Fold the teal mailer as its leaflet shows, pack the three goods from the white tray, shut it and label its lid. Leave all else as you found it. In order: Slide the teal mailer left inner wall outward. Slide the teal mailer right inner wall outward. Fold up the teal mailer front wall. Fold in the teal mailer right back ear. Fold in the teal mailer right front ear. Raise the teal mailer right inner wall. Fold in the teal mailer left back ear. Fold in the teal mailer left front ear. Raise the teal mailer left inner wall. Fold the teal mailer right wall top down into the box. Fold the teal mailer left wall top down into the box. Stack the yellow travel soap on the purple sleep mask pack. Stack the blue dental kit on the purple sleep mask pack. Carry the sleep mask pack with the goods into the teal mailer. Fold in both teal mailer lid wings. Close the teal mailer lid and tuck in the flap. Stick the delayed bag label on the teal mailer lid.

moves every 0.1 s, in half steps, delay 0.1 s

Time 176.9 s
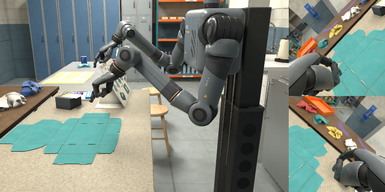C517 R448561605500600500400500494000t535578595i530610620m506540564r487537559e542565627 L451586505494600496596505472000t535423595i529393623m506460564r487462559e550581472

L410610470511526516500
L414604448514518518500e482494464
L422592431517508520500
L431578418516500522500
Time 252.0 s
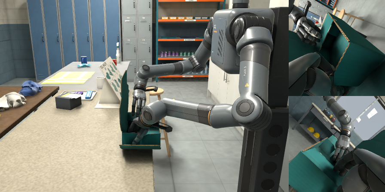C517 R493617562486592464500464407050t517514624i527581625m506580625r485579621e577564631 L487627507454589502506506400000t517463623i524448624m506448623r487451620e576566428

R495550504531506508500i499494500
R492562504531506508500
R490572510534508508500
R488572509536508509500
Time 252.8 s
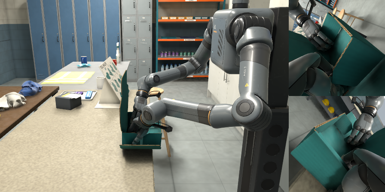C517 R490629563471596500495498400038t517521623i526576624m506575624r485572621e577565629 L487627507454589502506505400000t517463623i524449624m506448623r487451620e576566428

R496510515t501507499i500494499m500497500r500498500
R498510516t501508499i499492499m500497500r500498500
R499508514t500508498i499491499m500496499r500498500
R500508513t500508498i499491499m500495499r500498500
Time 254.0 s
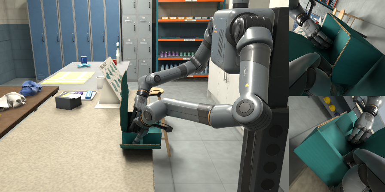C517 R490629565470596501495499400023t517529622i526570624m506568624r486566621e578564631 L487627507454589503505506400000t517463623i524449624m506448623r487450621e576566428

Rt501516495
Rt501518495i499487497m500492498r500497499
Rt502519494i499486497
Rt502520494m500492498
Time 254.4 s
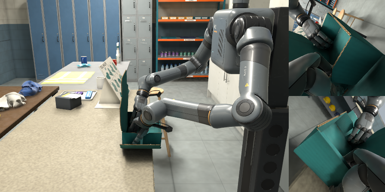C517 R490629566470596501494499400021t517530622i525568624m506567624r486565620e578564631 L487627507454589503505506400000t517463623i524449624m506448623r487450621e576566428

Rt502521493i499486496m500492497
Rt502522492i499486496m500492497r500498500
Rt502523492i499486496m500491497
hold
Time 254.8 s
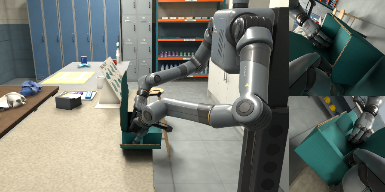C517 R490629566470596501494499400016t517532622i525565624m506564624r486564620e578564631 L487627507454589502505505400000t517463623i524449624m506448623r487450621e576566428

Rt503524491i499486496m500492497r500497500
Rt503525490i499486496m500492497
Rt503526489m500492497
Rt503526489i499488496m500492498r500497499
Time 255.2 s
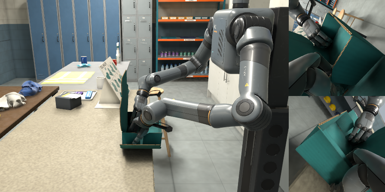C517 R490630567471596502494500400007t516536622i525559623m506559623r486561620e578564631 L487627508454589502505505400000t517463623i524449624m506448623r487450620e576566428

hold
hold
hold
R500510497502500511500
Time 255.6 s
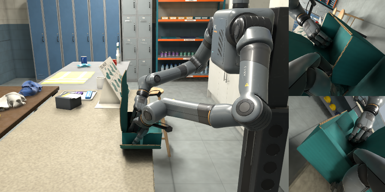C517 R490630567470596502494500400004t516537621i524557623m506558623r486559620e578564631 L487627507454589502505505400000t517463623i524449624m506448623r487451620e576566428

R500514497500500523500t503521491i499491497r500499500
R500518500502500531500t503519493i500493498m500495498 Li499515493r500501499
R498522499504500535500t503518493i500495499m500496498
R497526500502500537500t503517493i500494498m500497498
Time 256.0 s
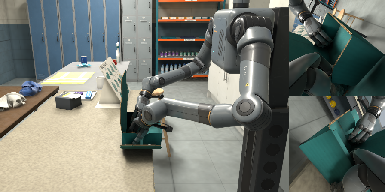C517 R489630566453588502494499400004t516536622i524556622m506558623r486559620e586566631 L487627507454589502506505400000t517463623i524449624m506448623r487450620e576566428

R498528503502500537500t503517494i500495499
R498530503504500535500t503517494m500498499
R499530504505500534500t502517494i500496499
R501532506504498525500 Lr499500500
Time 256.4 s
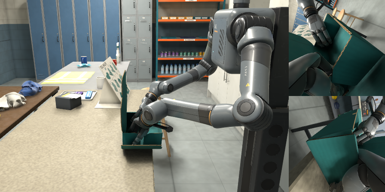C517 R488629566434575504493500400005t519534623i524555622m506557623r486559620e595569627 L487627507454589502506506400000t517463623i524449624m506448623r487451620e576566428

Rt500517494
L495510504
Ri500496499
R502534507
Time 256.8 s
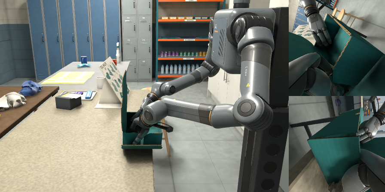C517 R488629566433574506493501400005t520534623i524555622m506557623r486559620e595569627 L487627507454589502506506400000t517463623i524449624m506448623r487450620e576566428

hold
R502534507499496512500t500522491i499493497m500497499r500499500 Lt503479492i498519491m500503499r500501500
R500532507497496498500t501527488i499490495m500495498r500498500 Lt504473488i498522488m500505497r500502499
R500526507498496486500t502529487i499488495m500494498 Lt504472488
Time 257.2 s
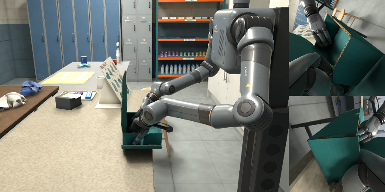C517 R489630566436577505493501400004t518535622i524555622m506557623r486558620e593568628 L487627507454589502506506400000t517463623i524449625m506449622r487451620e576566428

R505516506497496480500m500494498 Li498523488r500502499
R508510506497498478500r500498499 Lt503483494i499514494m500502499r500501500
R509510504498498486500r500497499 Lt500497499i500502499m500501500r500500501
Lt500501500i500499500m500499500r500499500
